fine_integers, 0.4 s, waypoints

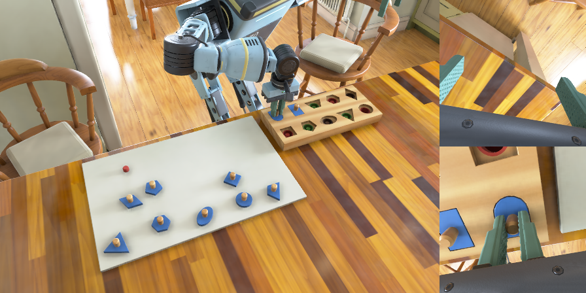R 448 -271 55, 0 0 -100, -38 -92 0, 15. L 487 291 246, 0 0 -100, 0 100 0, 110. Base. Camera 951 -1018 853, -49 46 -74, 69 73 0
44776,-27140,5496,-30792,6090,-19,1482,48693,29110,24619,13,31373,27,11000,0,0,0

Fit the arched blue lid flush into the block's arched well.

44779,-27145,5396,-30793,6084,-15,3075,48698,29112,24615,12,31375,27,11000,0,1,0
